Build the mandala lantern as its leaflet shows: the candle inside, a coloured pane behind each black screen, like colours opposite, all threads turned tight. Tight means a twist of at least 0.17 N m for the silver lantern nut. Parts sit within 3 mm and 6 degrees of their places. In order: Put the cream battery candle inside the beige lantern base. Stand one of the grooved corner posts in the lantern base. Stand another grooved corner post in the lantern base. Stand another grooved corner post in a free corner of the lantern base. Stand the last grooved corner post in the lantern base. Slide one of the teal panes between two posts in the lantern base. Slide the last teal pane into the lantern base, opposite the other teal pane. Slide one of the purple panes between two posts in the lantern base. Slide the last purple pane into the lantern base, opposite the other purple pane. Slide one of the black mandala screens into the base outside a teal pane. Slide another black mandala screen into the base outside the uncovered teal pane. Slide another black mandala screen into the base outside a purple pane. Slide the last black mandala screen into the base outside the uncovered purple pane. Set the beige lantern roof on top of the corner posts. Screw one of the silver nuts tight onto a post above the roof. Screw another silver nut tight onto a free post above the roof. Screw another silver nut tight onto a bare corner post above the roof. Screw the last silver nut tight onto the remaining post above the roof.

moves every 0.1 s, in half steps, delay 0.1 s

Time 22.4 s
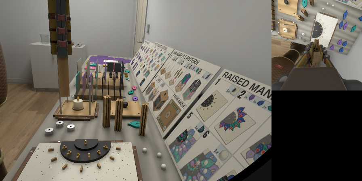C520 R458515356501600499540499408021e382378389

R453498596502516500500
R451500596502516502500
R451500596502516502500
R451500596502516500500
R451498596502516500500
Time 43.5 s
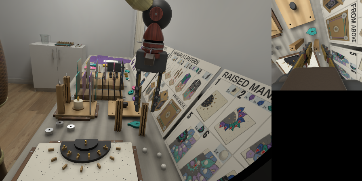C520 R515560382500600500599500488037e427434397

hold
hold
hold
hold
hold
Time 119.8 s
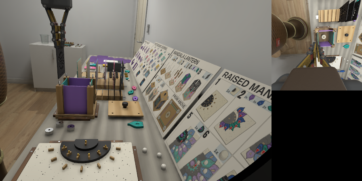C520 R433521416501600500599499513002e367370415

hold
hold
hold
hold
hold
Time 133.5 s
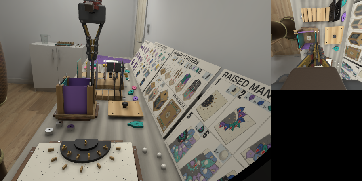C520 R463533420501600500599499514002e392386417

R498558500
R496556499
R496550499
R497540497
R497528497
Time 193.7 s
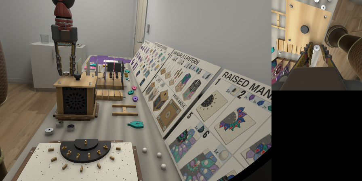C520 R432550430501600500421501439031e386386423

R498496498500388500500
R498498498500386500500
R498498498500386500500
R498496500500388500500
R498496500500388500500
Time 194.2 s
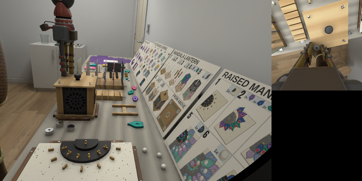C520 R432550429500600500516500401031e386386423

R498498500500388500500
R497498497500388500500
R498496498500388500500
R498496500500388498500
R498496500500388498500
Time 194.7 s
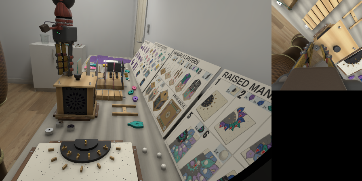C520 R433550429500600500590500456031e387386423

R496496499500388500500
R496498499500388500500
R498498500500388500500
R498496500500394500483
R496496499500434500500
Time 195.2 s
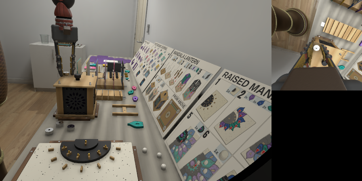C520 R433550430500600500577500564031e386386423

hold
hold
hold
hold
hold
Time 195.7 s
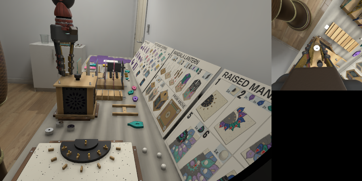C520 R432550430500600500570500571023e386386423

hold
hold
hold
hold
hold
R498498498500548500500
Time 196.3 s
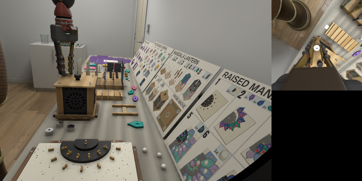C520 R432550430500600500570500571022e386386423

R500498498500596500500
R498498498500614500500
R498498498500618500500
R499498496500618500500
R499498496500616500500
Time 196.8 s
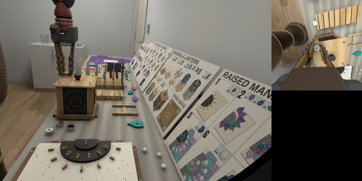C520 R432550430500600500597500477022e387386423

R497498497500616500500
R497498497500616500500
R497498497500616500500
R497498497500618500500
R497498497500618500500
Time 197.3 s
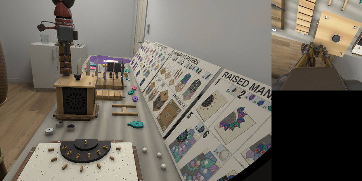C520 R433550430501600500534500406022e386386423

R495498497500616500500
R495498497500616500500
R494496499500616500500
R494496499500618500500
R496498499502618500500
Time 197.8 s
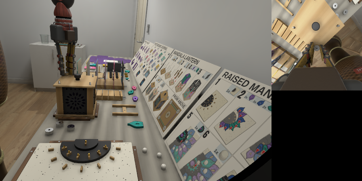C520 R432550429501600500424501435023e386386423

R498498500502618500500
R498496500500618500500
R498496498500618500500
R498496498500610500500
R497496497500570500500
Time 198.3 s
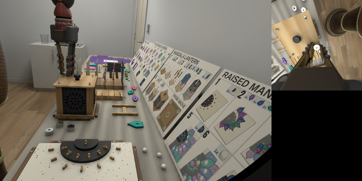C520 R432550430501600501407500536023e387386423

R497498497500528500500
hold
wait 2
R498496500500500500490
R498496500500516500500
R498496500500544500500
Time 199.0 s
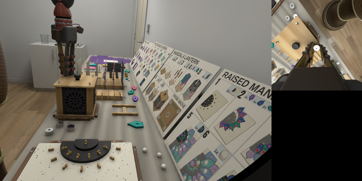C520 R432550430501600501412500548022e387386423

R498496498500548500500
R498496498500526500500
hold
hold
hold
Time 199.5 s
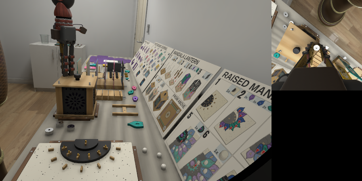C520 R432550430500600501426500568022e387386423

hold
R497496497500500500512
hold
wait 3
R498498500
hold
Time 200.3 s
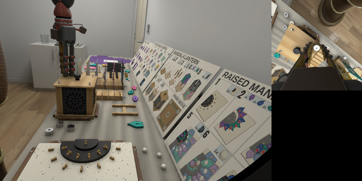C520 R432550430500600501426500568034e387386423

hold
hold
R497470497
R498446489500498500500
R500438463500484500500
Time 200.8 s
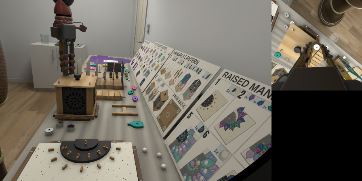C520 R433544429501600500426500567034e383382422

R502448433500470500500
R510468408500460500500
R509490393500452500500
R509500390500450500500
R509498391498450500500
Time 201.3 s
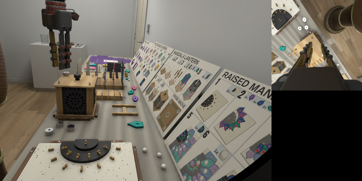C520 R435537405501600501406500535034e380379409

R507498391498450500500
R505500393498450500500
R506512397498454500500
R507530409498460500500
R504558442498474500500
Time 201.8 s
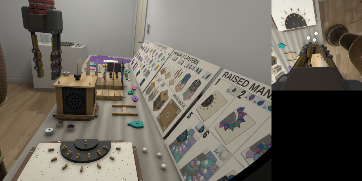C520 R437541377500600502400500492034e383383394

R501580476498488500500
R499588496
R498588502496498499500
R497586503
R495584503
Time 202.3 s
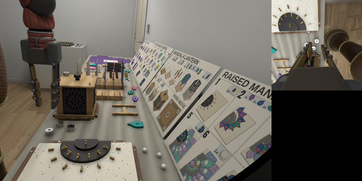C520 R438564373500600500401500486034e396399388

R498566502
R498544502
R498520500
hold
hold
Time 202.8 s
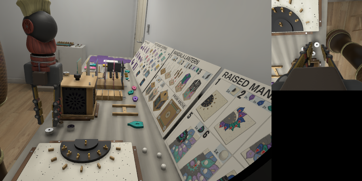C520 R438575373500600500401500486034e402408386

hold
R498498502
hold
R498498502
R498498502
hold
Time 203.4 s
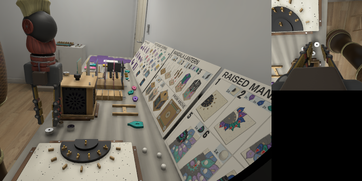C520 R438575374500600500401500486034e402408386

hold
R498498500
hold
R498500500500508500500
R498502500500520500500
R498508500500534500500
R498512500500548500500
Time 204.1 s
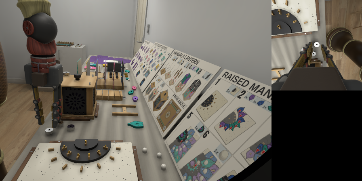C520 R438577374500600500400500500034e402409386

R496516499500554500500
R498518500500552500500
R498520500500538500500
R498524500500518500500
R496520499500504498480
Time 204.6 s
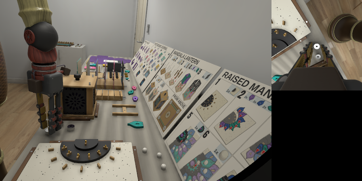C520 R438583374500600500408499538034e405415385

hold
Re515502499
hold
hold
hold
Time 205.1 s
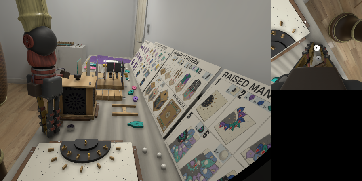C520 R437584374500600500407500538023e406415384

hold
hold
hold
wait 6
R498496498
hold
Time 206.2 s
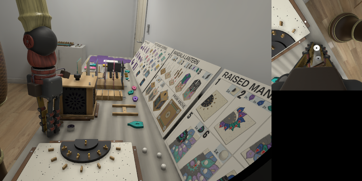C520 R438584373500600500407500538022e406415384

hold
hold
R498472502
R498446502
R498424500
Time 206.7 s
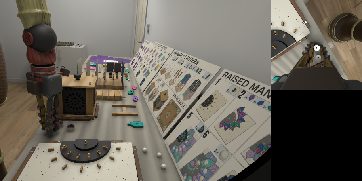C520 R438581373501600500407501538022e405414385

R496414499
R498408500
R500410500
R500410498
R498410500500498502500
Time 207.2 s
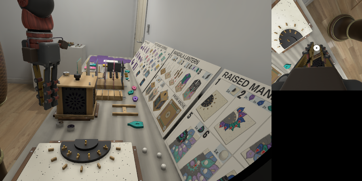C520 R437557374501600500407501538022e394396389

R498408502500488502500
R497414505502472502500
R497440512502440500500
R498472518500410500500
R497492522500394500500
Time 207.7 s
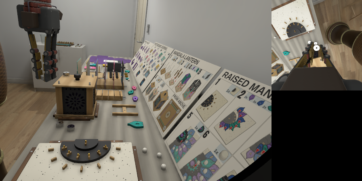C520 R437537376500600500400500495022e381381395

R497498524502392500500
R495500523502392500500
R495500522500392500500
R495500522500394498500
R495498523502394500500
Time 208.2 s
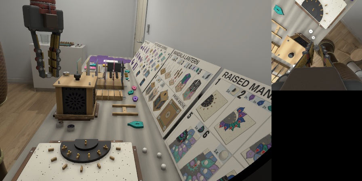C520 R437538382500600500444500417022e381381397

R493498523502392500500
R495500522502392500500
R495500522502394498500
R495498522500394498500
R493498521500392500500
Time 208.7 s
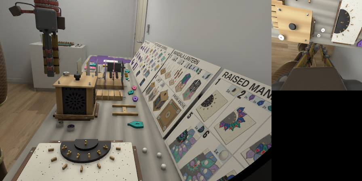C520 R436538388500600500541500409022e382380400

R495500522500392500500
R495500522502392498500
R495498522502392498500
R495498522500392500500
R495498522500392500500
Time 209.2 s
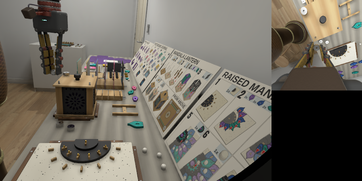C520 R435539395500600500599500488022e381380404

R495500522502392498500
R495500522502394498500
R494498519500398498500
R494498517500406500500
R495498513500428500500
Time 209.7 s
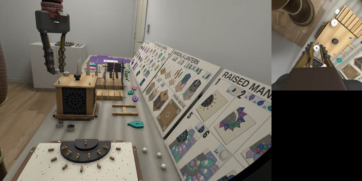C520 R435540402501600500558500582022e381380408

R498498510502452500500
R497500503502476500500
R498502500
R497500497500500498500
hold
